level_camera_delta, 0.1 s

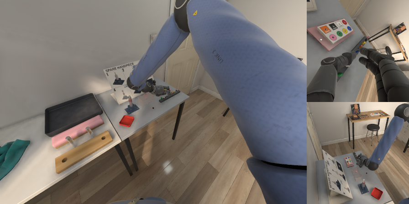R 110 527 725, 63 57 53, 76 -60 -25, 7, tips 0 -15 177, 15 14 178, -15 14 178. Base. Camera 599, 0 66 75, 100 0 0

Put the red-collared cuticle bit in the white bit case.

R500504501500500500501t500500500i500500500m500500500 B500500500
